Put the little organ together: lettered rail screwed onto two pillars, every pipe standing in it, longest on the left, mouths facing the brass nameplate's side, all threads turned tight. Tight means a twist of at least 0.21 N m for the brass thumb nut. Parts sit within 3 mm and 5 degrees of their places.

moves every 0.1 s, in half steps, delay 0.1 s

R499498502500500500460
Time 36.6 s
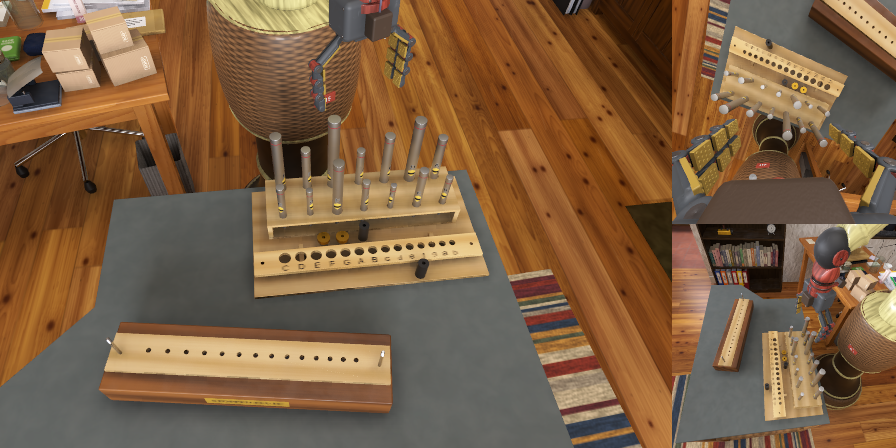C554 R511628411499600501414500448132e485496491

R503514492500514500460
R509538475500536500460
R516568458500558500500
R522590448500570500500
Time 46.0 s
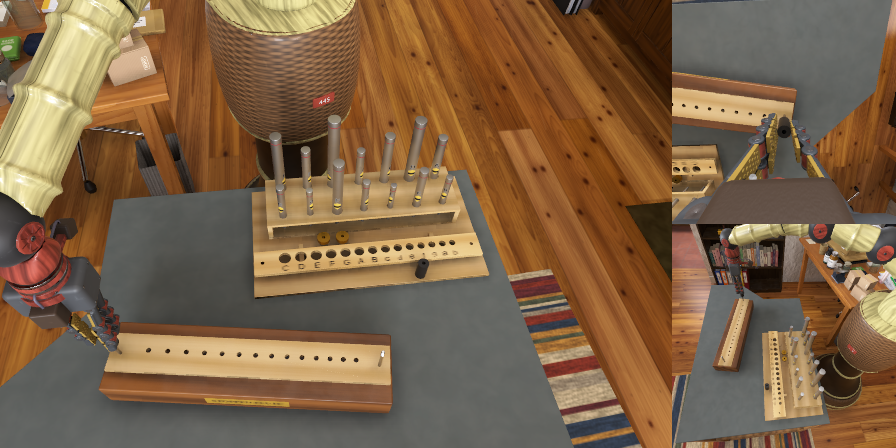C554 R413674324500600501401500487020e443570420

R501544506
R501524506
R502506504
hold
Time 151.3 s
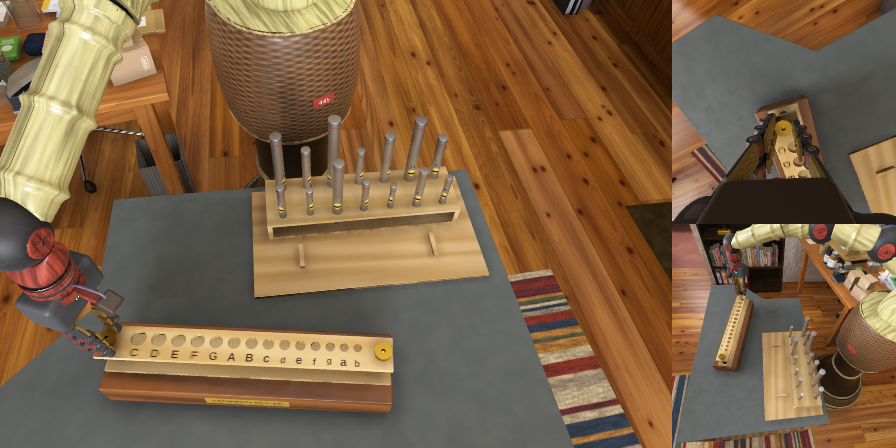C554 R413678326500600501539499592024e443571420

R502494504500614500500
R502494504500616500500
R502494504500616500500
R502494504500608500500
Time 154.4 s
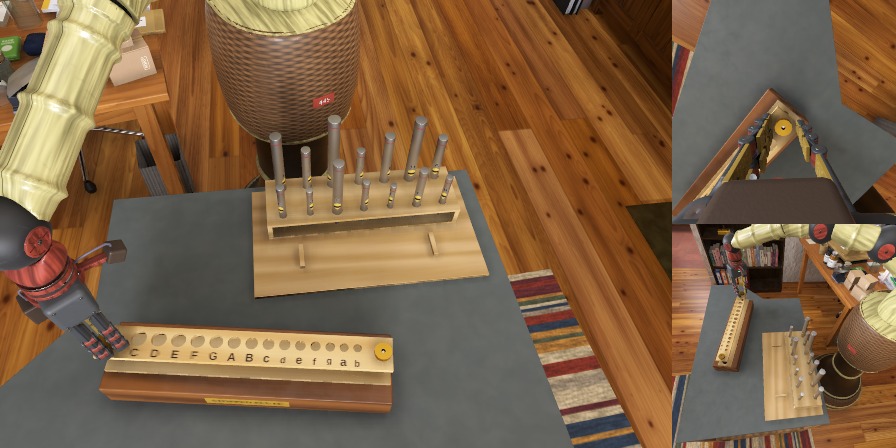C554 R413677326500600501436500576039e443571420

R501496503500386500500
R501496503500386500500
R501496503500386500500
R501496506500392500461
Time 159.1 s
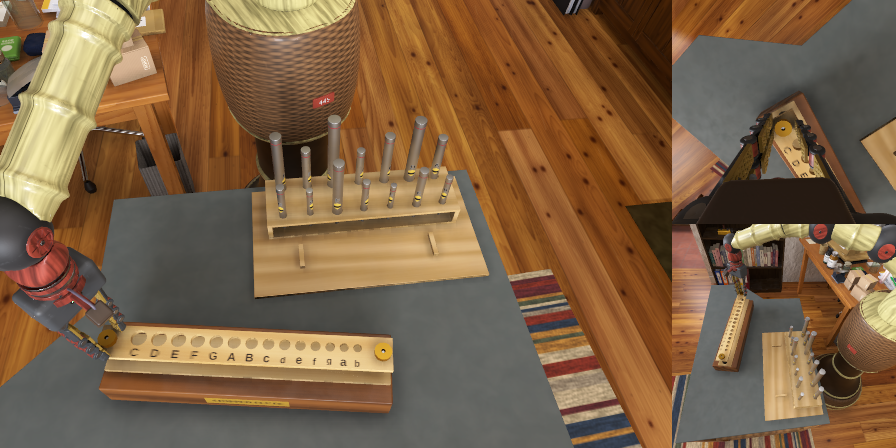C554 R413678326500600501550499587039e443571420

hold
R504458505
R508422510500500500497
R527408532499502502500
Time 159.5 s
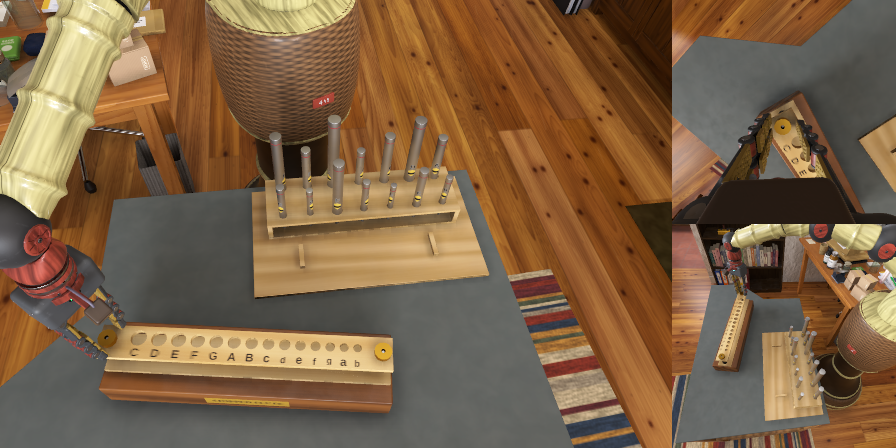C554 R413674326500600501550499587039e443570421

R549430561500504500500
R570448579500508500500
R581460592500510500500
R592472601503510499500
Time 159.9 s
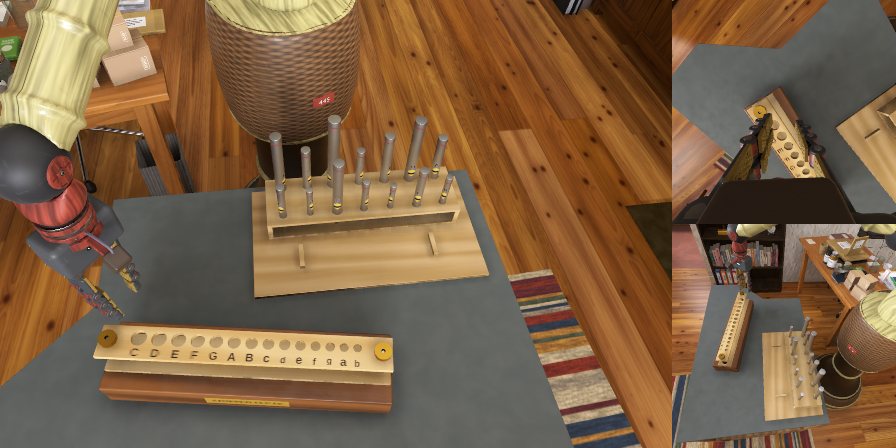C554 R424660338499600500553501585036e448548429

R592476604503512499500
R593478602501512498500
R590476603501510498500
R592474604503510499500
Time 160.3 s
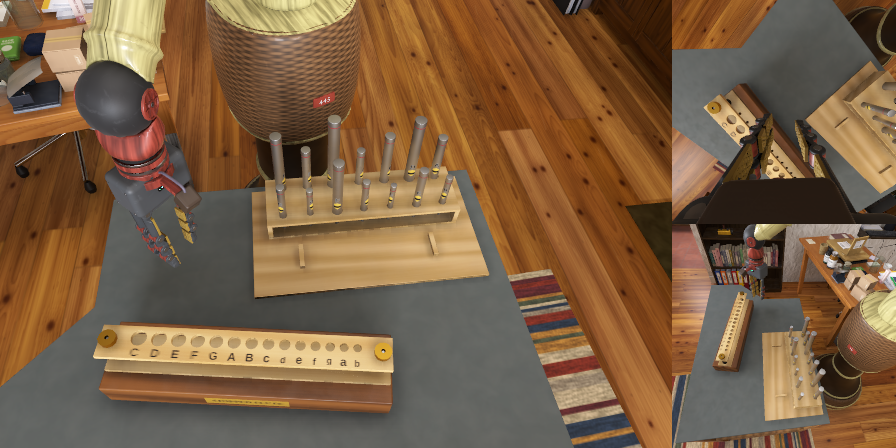C554 R443656358499600499560501580036e459529443

R592474604503512499500
R592476604503512499500
R592478604501512498500
R593476602501510498500
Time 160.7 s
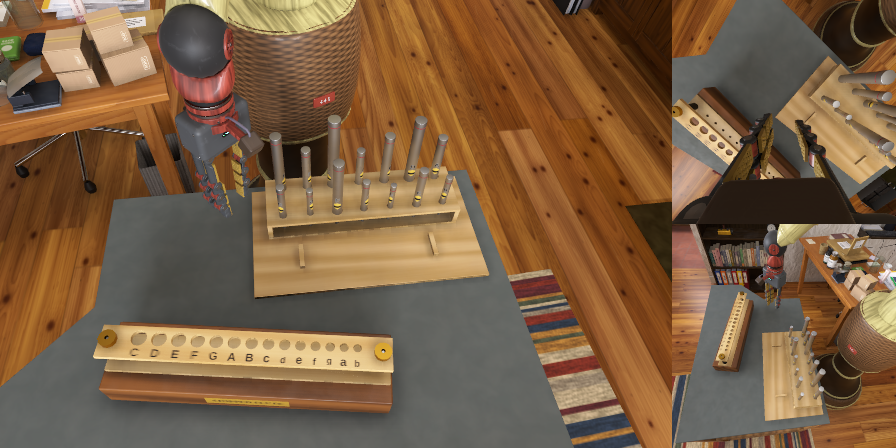C554 R459652377499600500565501576036e468515458

R593476602504510498500
R593476602504512498500
R592478604503512499500
R592476601501510498500
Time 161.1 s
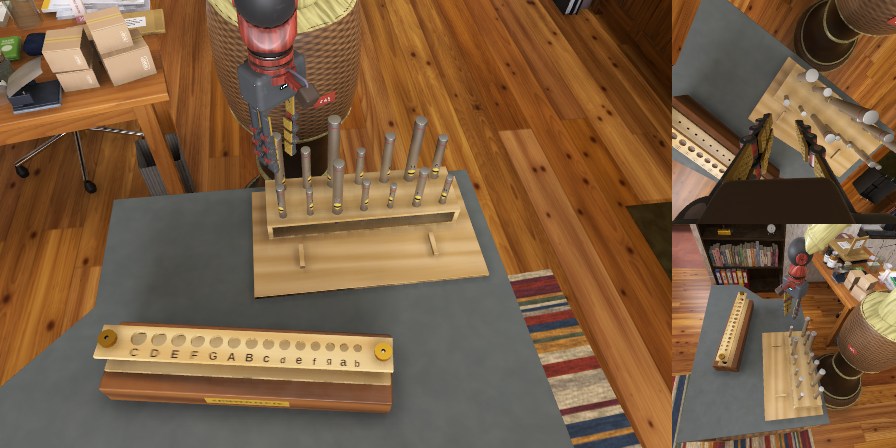C554 R480647400499600500572501570036e476506474

R590476600501510498500
R580480589502510497500
R567488573504508498500
R545500549504506498500
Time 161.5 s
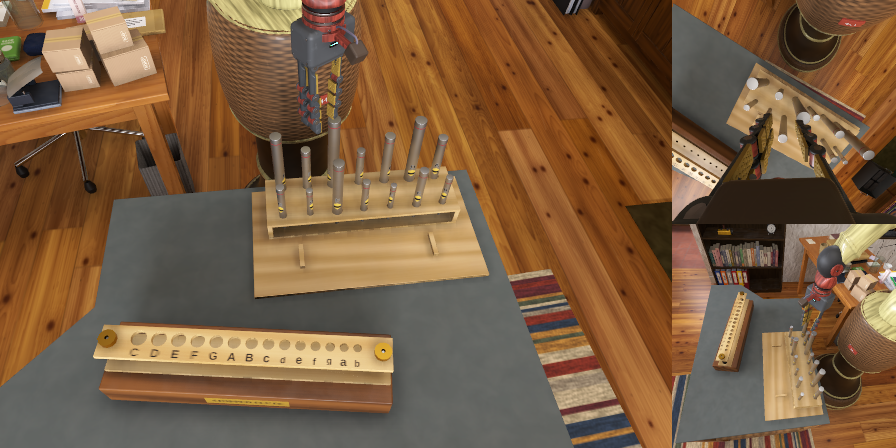C554 R498643419498600499576502565036e482500490

R522514524
R506516506
hold
hold
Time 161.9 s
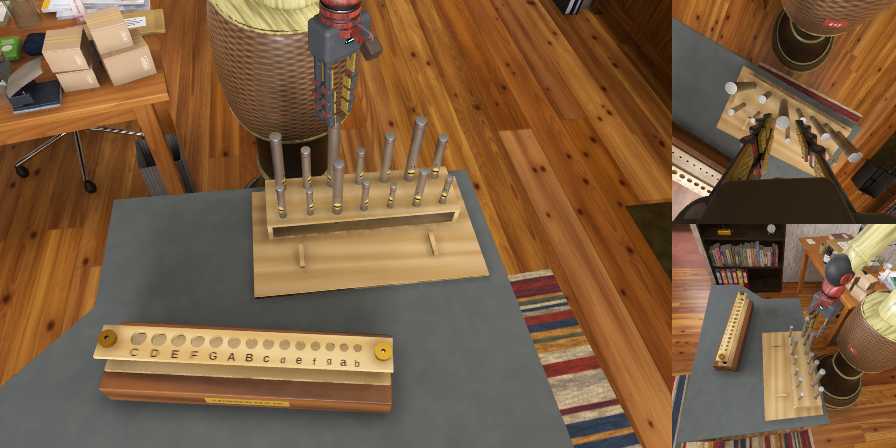C554 R502646424499600501578501563036e483500492

hold
hold
hold
R500498500
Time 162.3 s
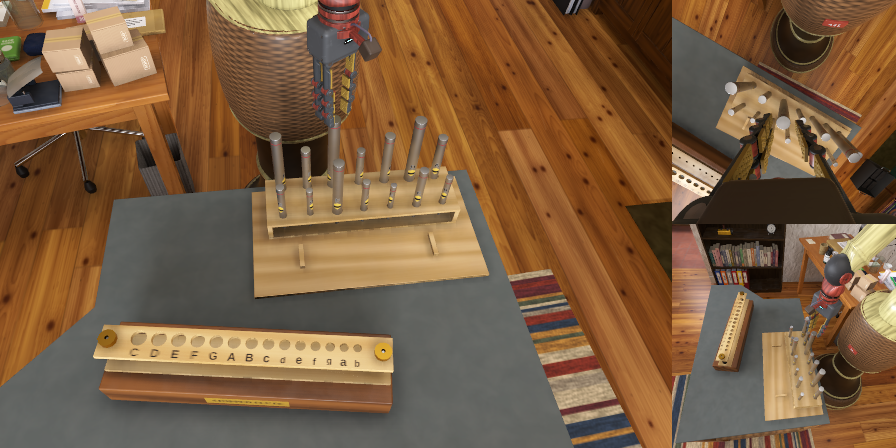C554 R502646424499600501577500563036e483500492

R498498499
R497498498
hold
R499498502
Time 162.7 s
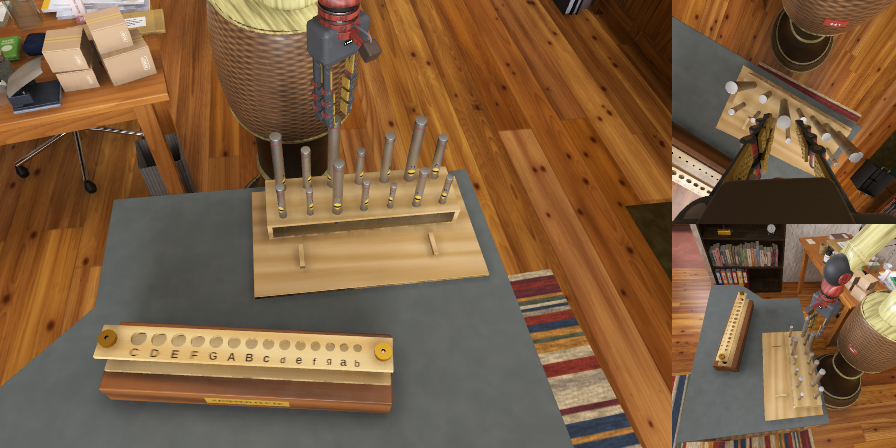C554 R502646423499600501577500563036e483500492

hold
R499500502
R500514500
R500528500
R501536498
R501530498
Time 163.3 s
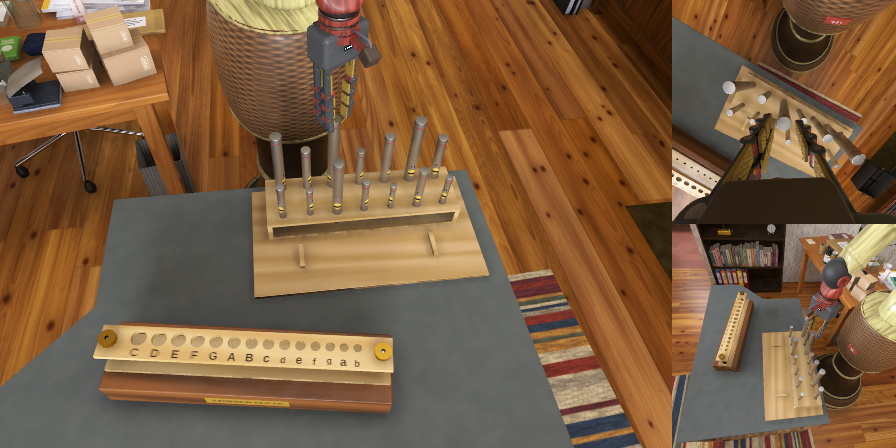C554 R502648423499600501577500563036e484501489

R502518501
hold
R498496503
R498496503498500499464
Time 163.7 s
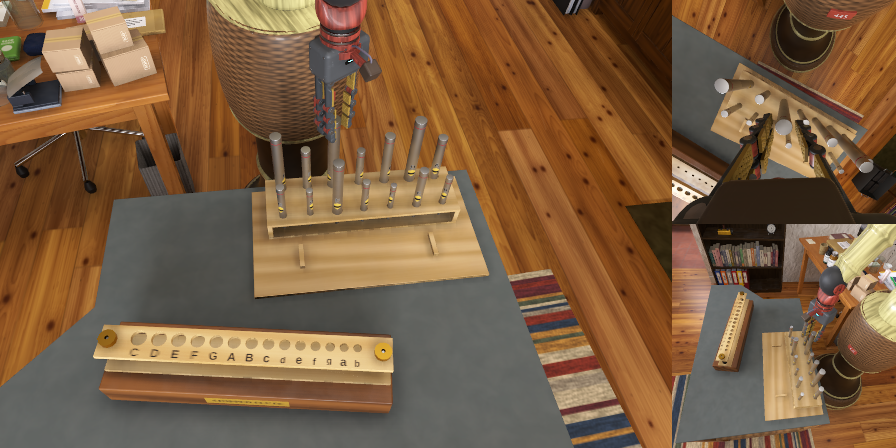C554 R503654422499600501577500563036e485503486

hold
hold
hold
hold
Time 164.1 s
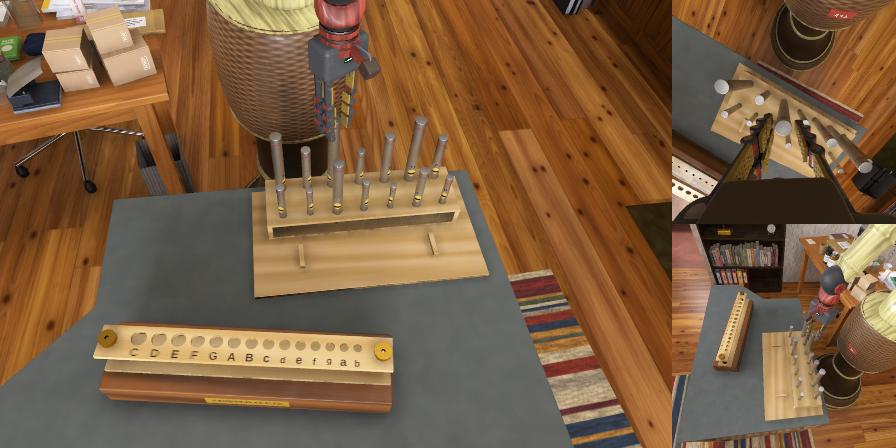C554 R503654423500600501577500563032e485503486

hold
hold
hold
hold
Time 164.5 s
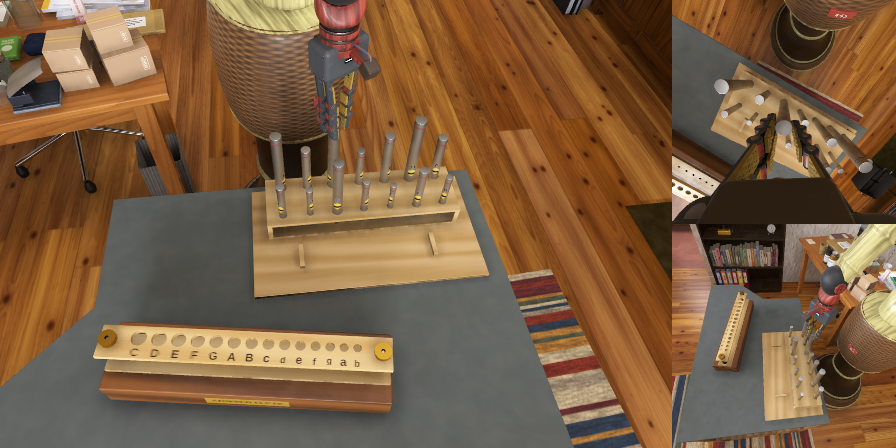C554 R503654423500600501577500563023e485503486

hold
hold
hold
R499462502
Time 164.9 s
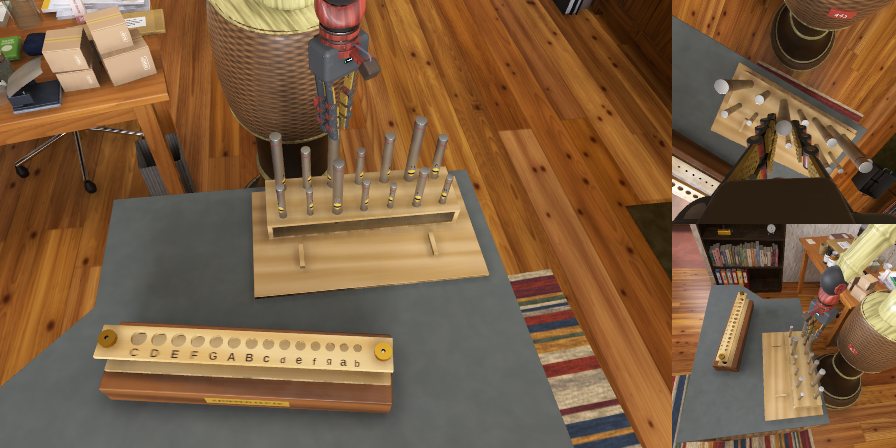C554 R503654423500600501577500563023e485503486

R497424501
R497388501
R492374497500498500500
R479376474502492501500
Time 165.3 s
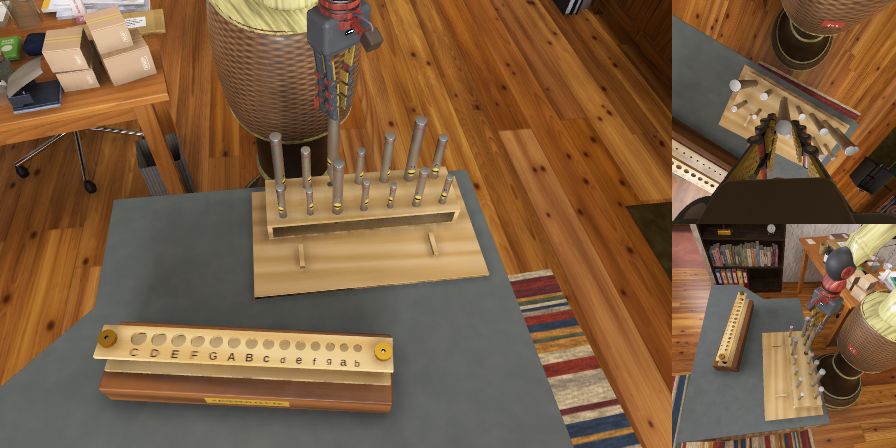C554 R502638423500600500577500563023e482499495

R461392450502484501500
R441428423502476501500
R424462404500472500500
R414486398500468500500
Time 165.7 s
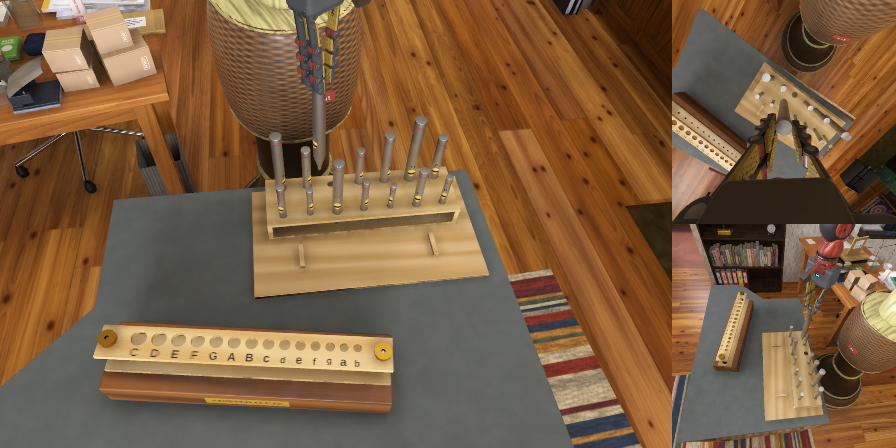C554 R496620414500600500571500571023e479495500

R412492397499468502500
R413496400498466503500
R415496401496466502500
R417496400497466501500
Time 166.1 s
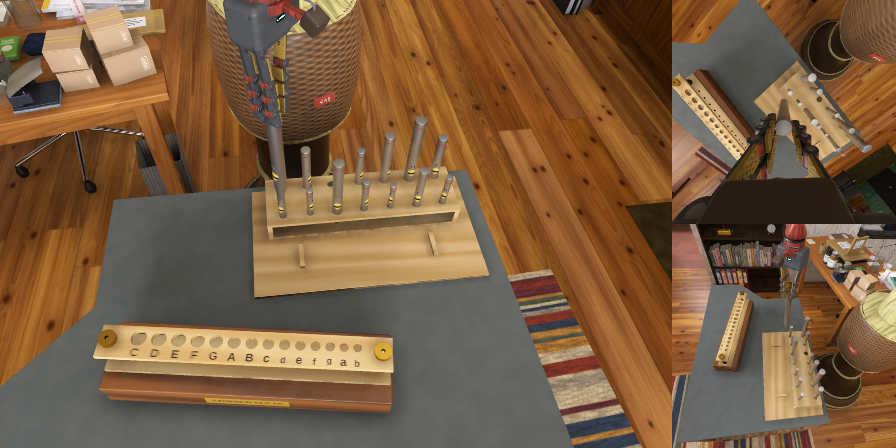C554 R479619392500600502553499585023e476499484

R417496400499468502500
R417496397499468502500
R417496397497468501500
R417496400496466502500
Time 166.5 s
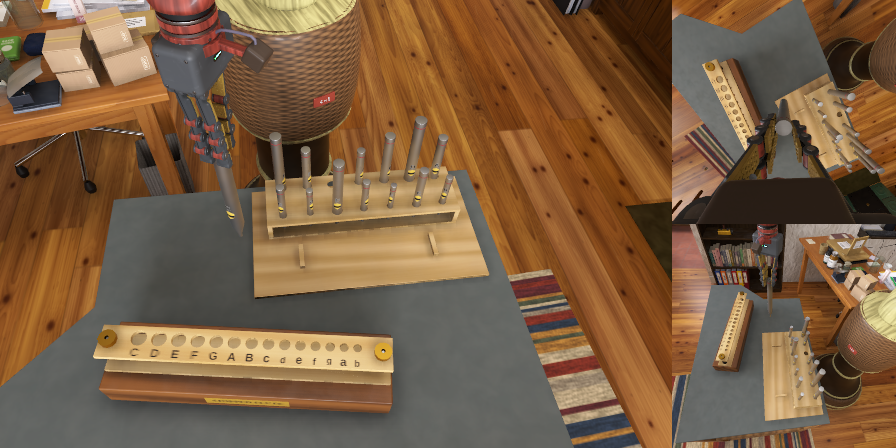C554 R459619369500600502530498595023e470507466

R418496403496466502500
R419496401496468502500
R419496401497468501500
R421496402499468502500
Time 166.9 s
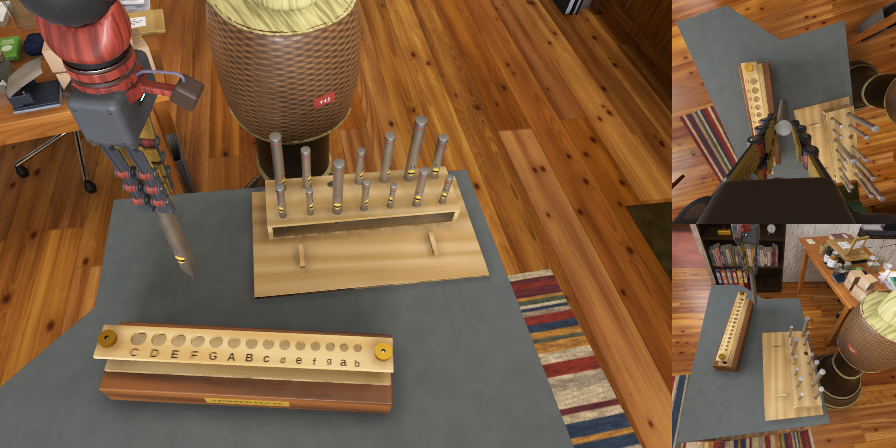C554 R442619348500600501507499600023e462518449

R425498407499470502500
R438502423497474501500
R453508445497480501500
R472510470496488502500
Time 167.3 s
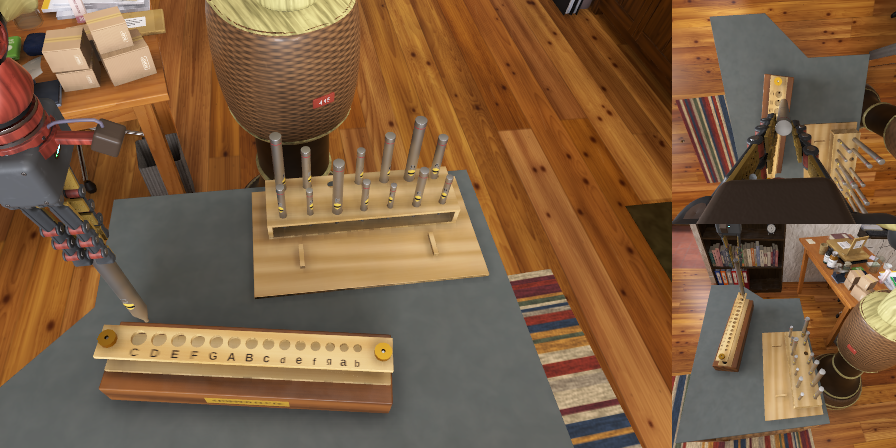C554 R428620329500600502487498599023e453537433

R489514491
R501508503
hold
hold
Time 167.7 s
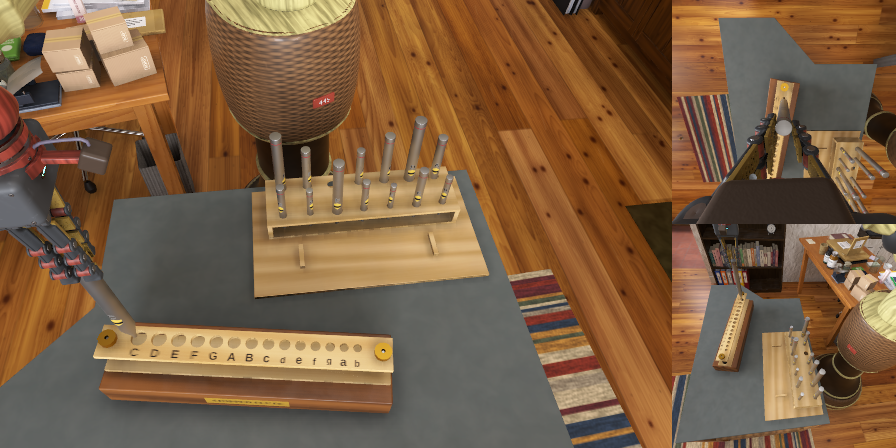C554 R425622327499600500484499599023e451543429

hold
R501498503
hold
R503494507
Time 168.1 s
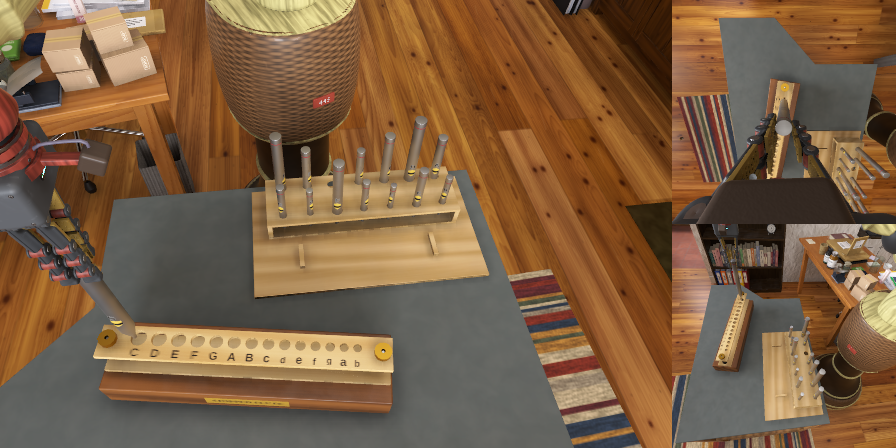C554 R425623326499600501484499599023e451544429

hold
R503494507
hold
hold
hold
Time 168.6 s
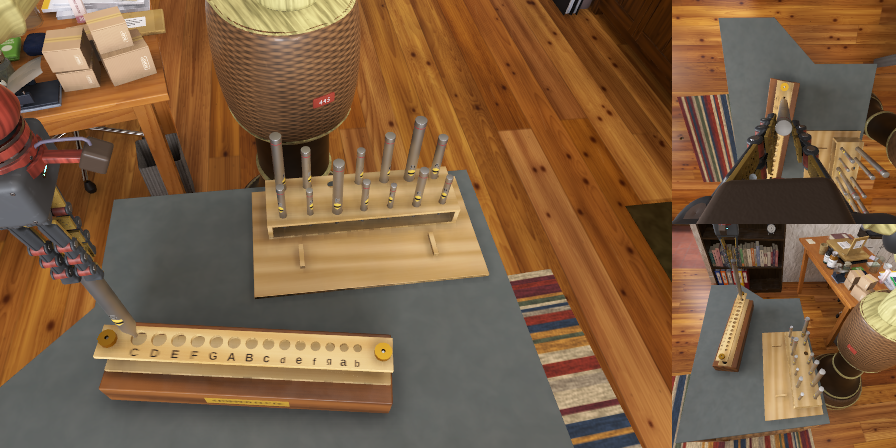C554 R425622327499600500484499599023e452543429

R501512506
R501532506
R501550506
R501554503
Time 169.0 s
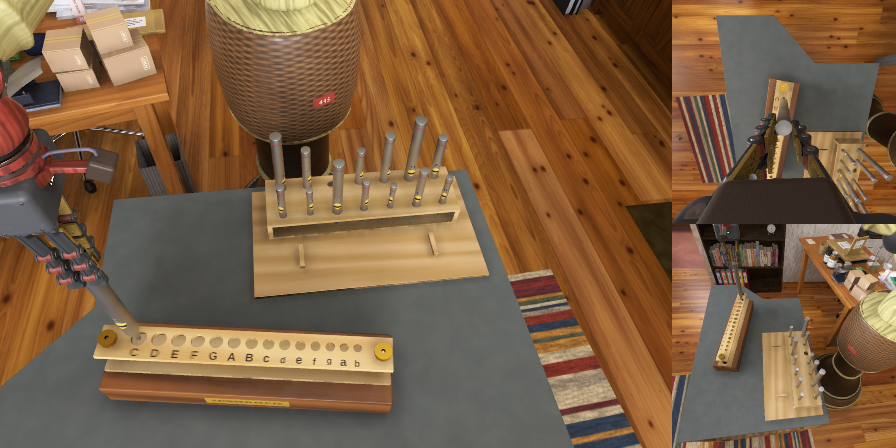C554 R425627327499600501484499599023e451544429

R501550506
R501540506
R502528504
R501522506
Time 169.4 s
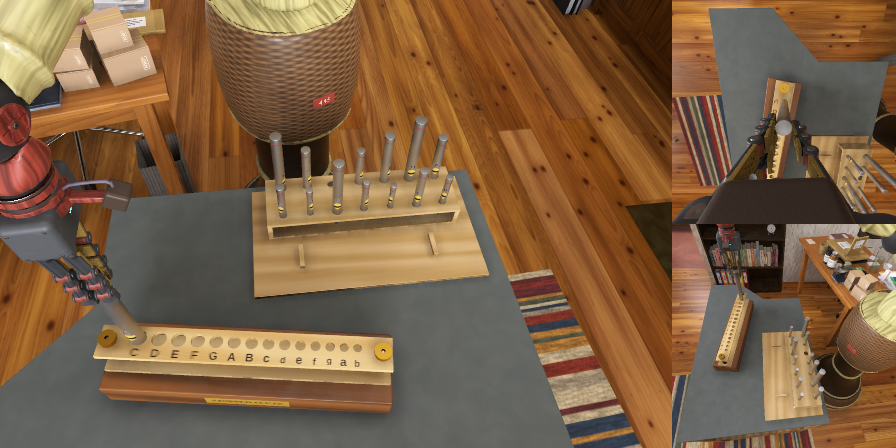C554 R425637327499600501484499599023e451547428

R502512504
hold
hold
hold
R499498504500500500513
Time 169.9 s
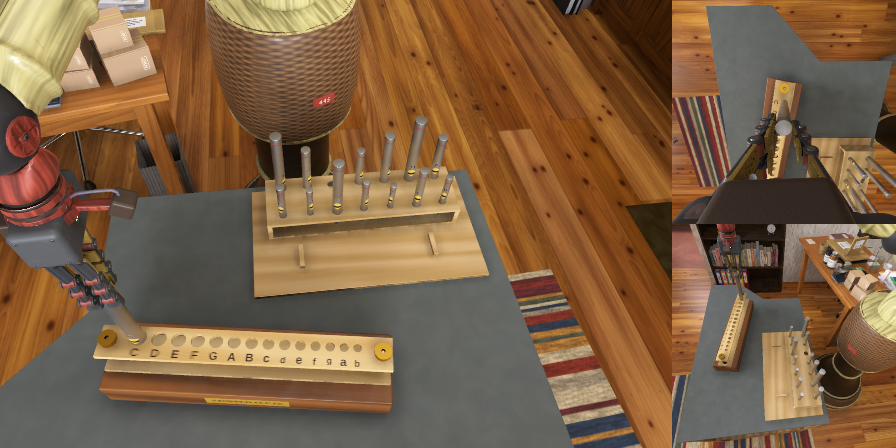C554 R426640327499600501484499599023e451548427

hold
hold
hold
hold
R502496504
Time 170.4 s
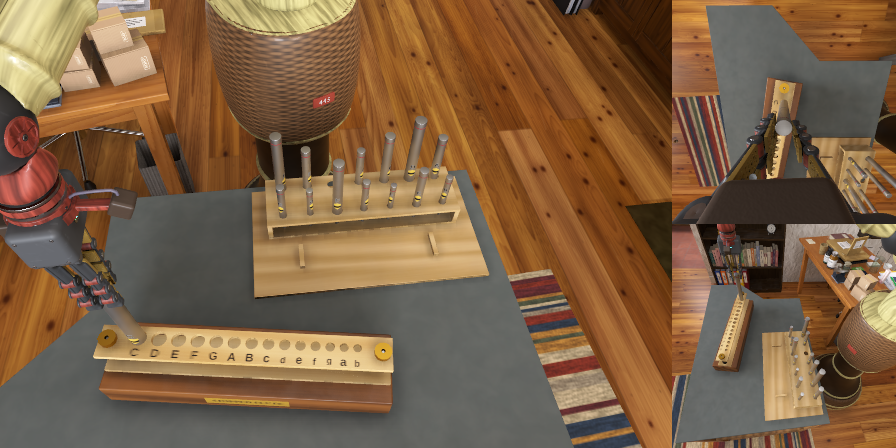C554 R425640327499600501484499599025e451548427

hold
hold
hold
hold
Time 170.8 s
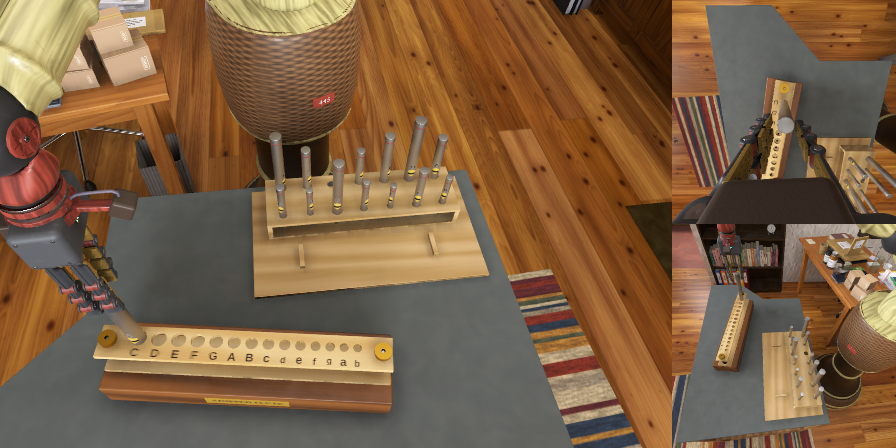C554 R426640327499600501484499599036e451548427

hold
hold
hold
R496494509497500498500
R494494513496500495464
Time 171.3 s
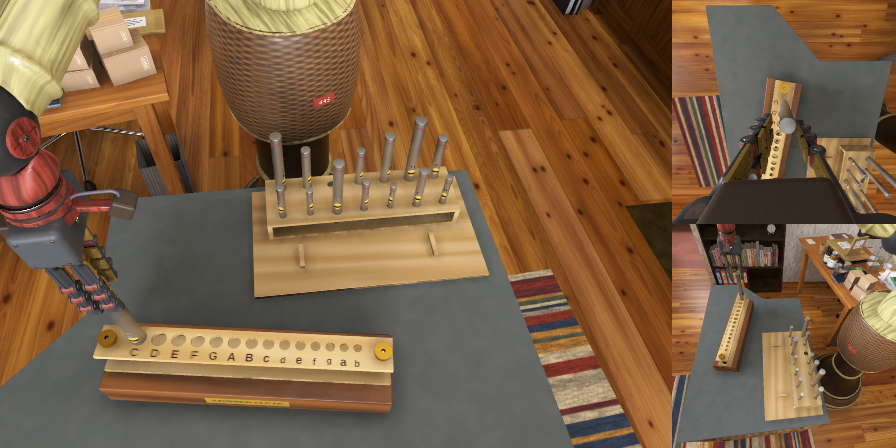C554 R426640327499600501484499599036e451548427

R494494513
R497496508498500499500
hold
hold
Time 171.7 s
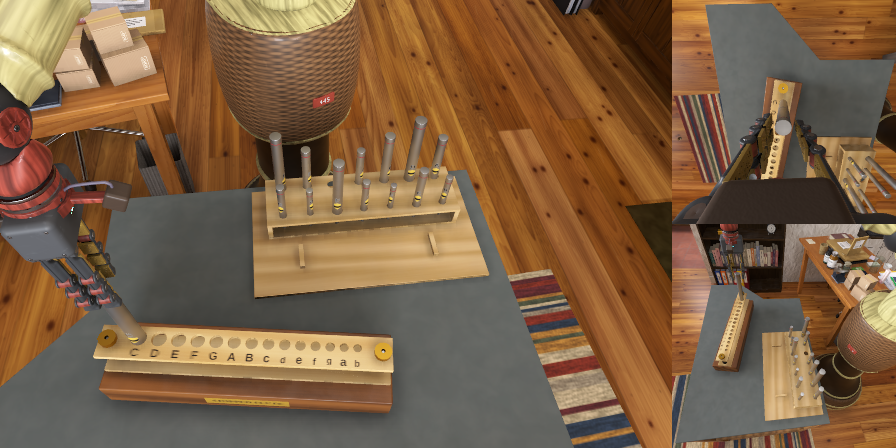C554 R424640328501600499484501599036e450546429

hold
hold
hold
hold
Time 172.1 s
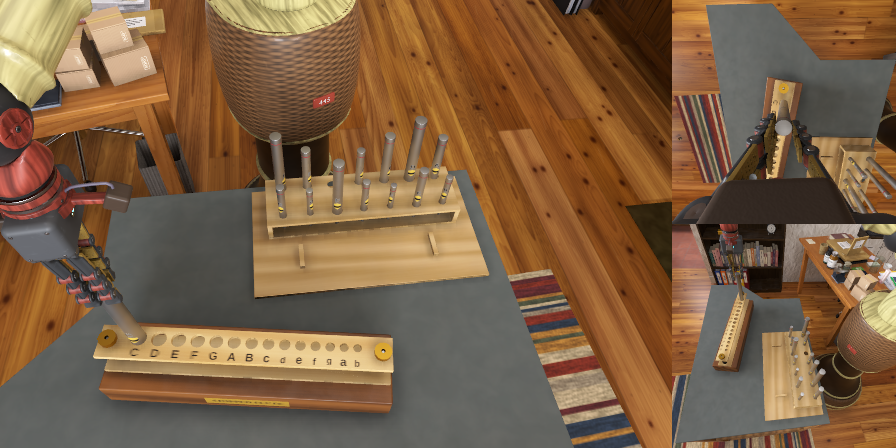C554 R425640328501600499484501599023e450546429

hold
hold
R504494501502500501500
R507492497503500502500
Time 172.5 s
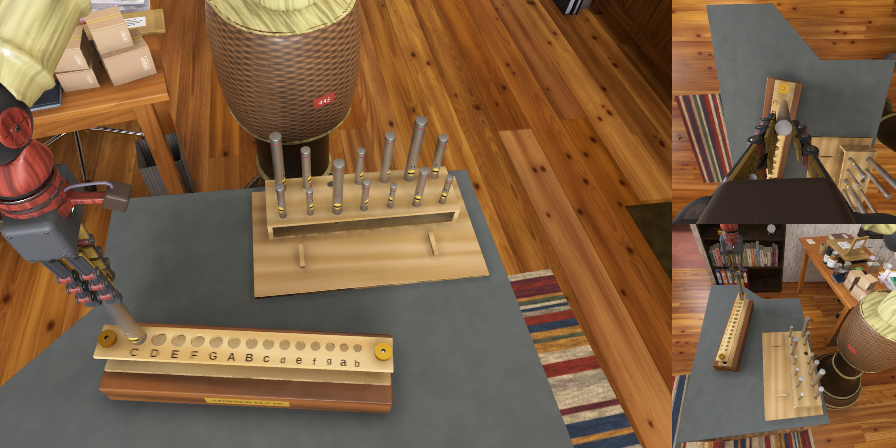C554 R425640328501600499484502599023e450545429

R507494497
R506498499501500503500
hold
hold
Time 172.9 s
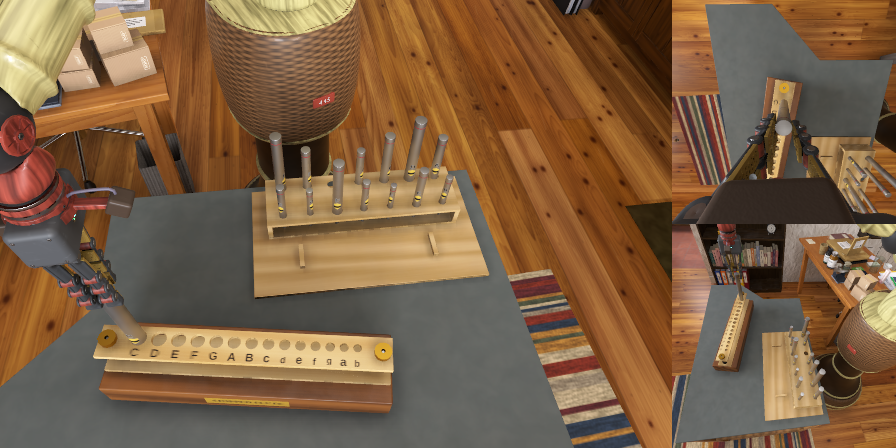C554 R425640327500600501484499599023e451548427

R499496504500500500500
hold
hold
R502496504500500500513
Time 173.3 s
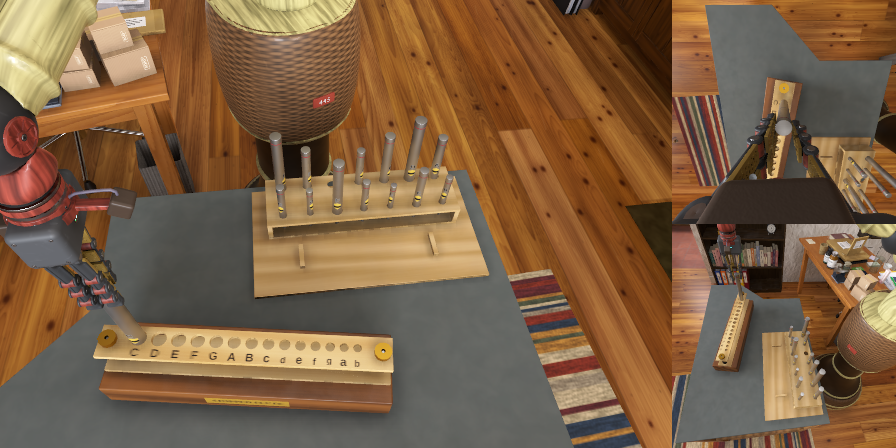C554 R425640327500600501484499599023e451548427

hold
hold
hold
hold
hold
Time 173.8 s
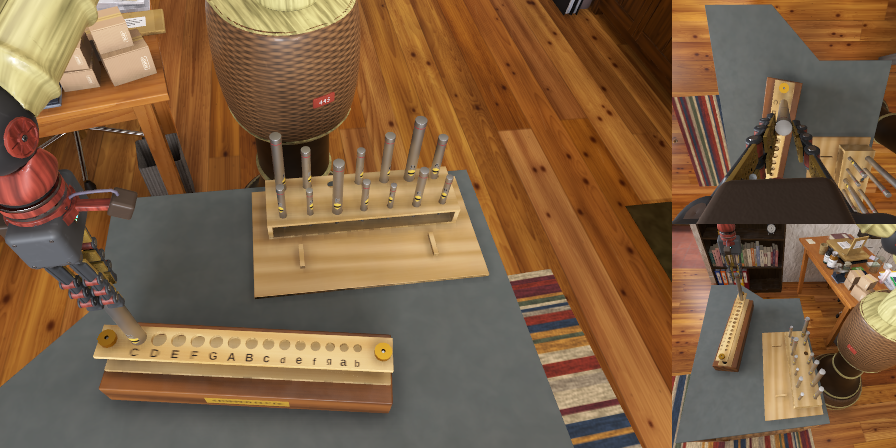C554 R426640327500600501484499599025e451548427

hold
hold
hold
hold
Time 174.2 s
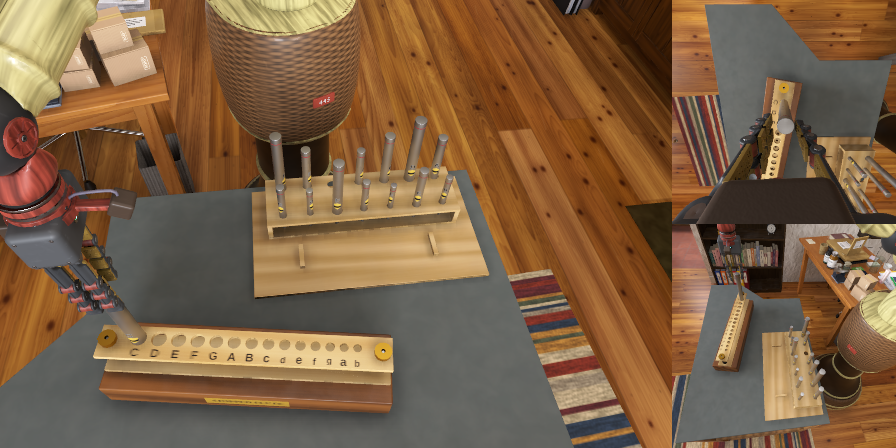C554 R426640327500600501484499599036e451548427

R501458503
R506422509
R531408530
R561430557500498500500
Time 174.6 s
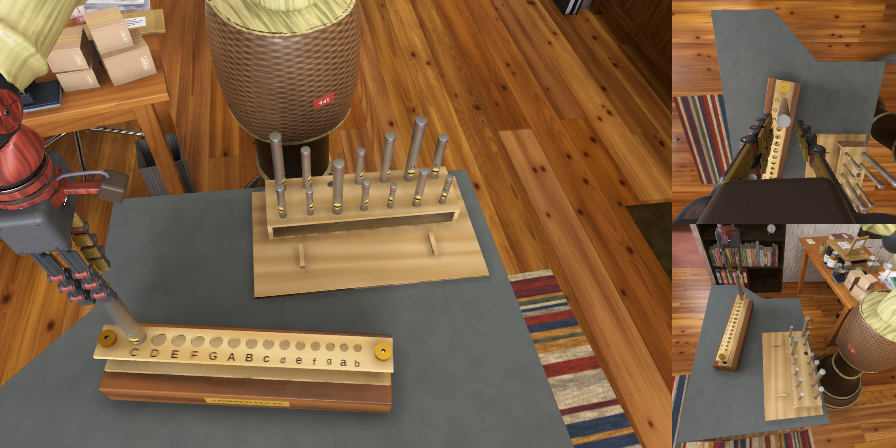C554 R426631327500600501484499599036e451545428

R585464578
R599496587500498500500
R603518591503498499500
R602518589503498499500
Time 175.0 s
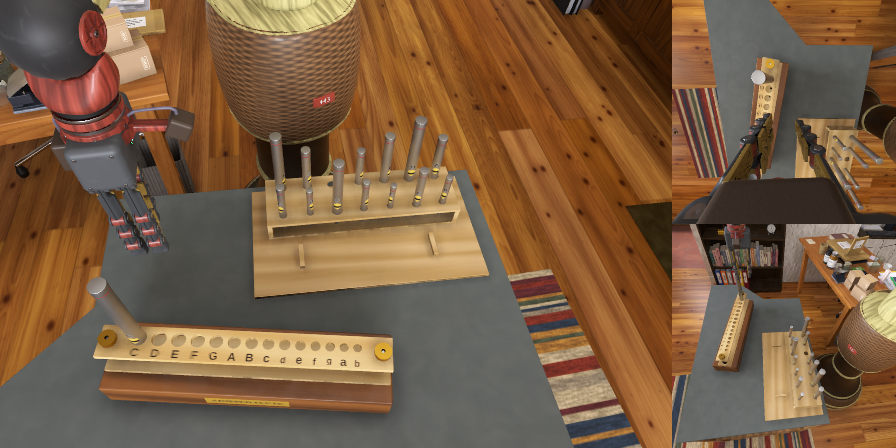C554 R444626343499600500482500598036e460527441

R601518590501496498500
R603516591
R604516593501498498500
R604516593503498499500
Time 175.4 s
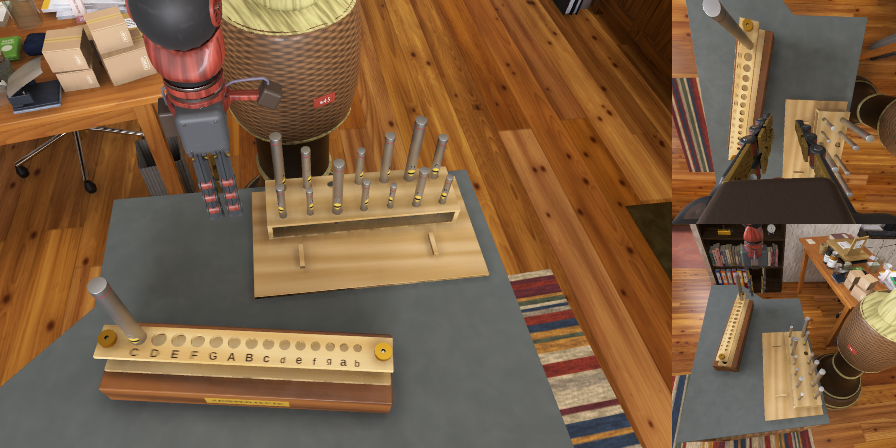C554 R465630361499600500480500598036e470515454

R603518591
R604516590501496498500
R604516590
R603516591
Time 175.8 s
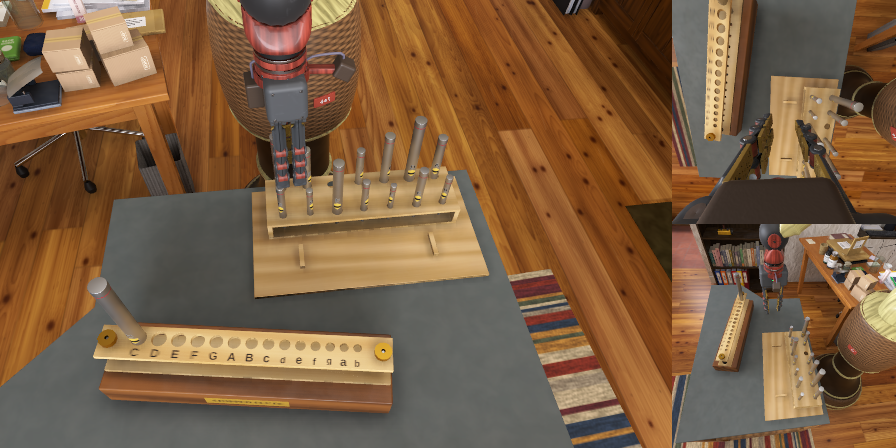C554 R484634377499600500479500598036e479509466

R603518591501498498500
R604516590501496498500
R604518590
R604518590
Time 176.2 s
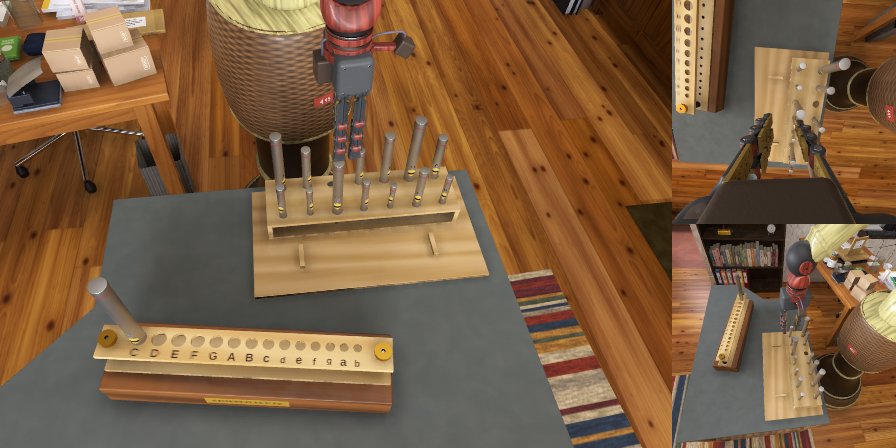C554 R508639397499600500476500597036e486505476

R604518590501498498500
R603516591501496498500
R600516588
R595516584502498497500
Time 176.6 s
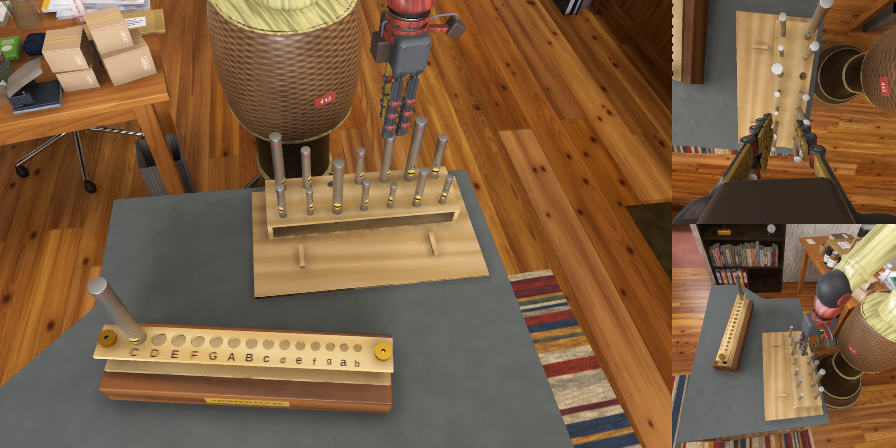C554 R529643416498600499475500597036e493503484

R581518570502498497500
R563518553502498497500
R535522530
R513522513
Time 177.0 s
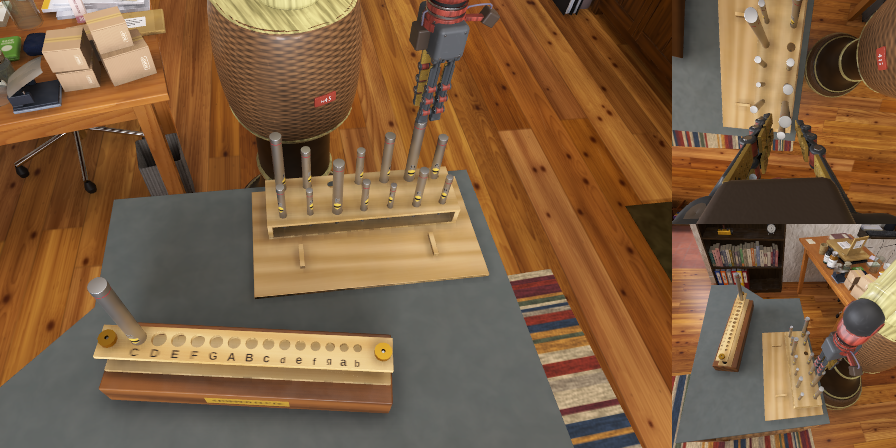C554 R545647429499600500473500596036e500504489

R501512503
R498502499
hold
hold
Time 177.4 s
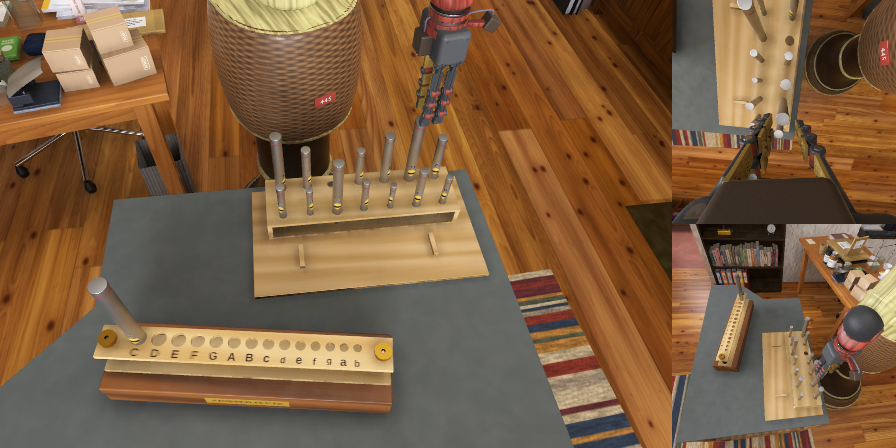C554 R546650430499600500473500596036e502505488

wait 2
R496498499
R494498498
R494498498
hold
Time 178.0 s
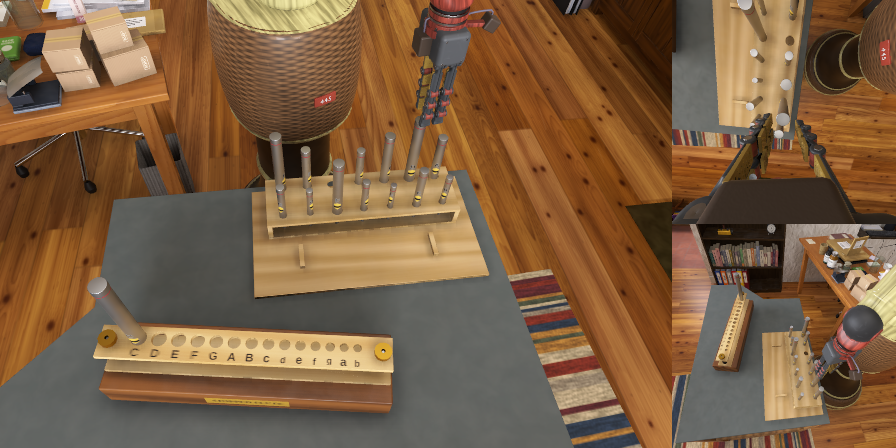C554 R546650429500600500473499596036e502505487

hold
R497498501
R497512501
R497526501
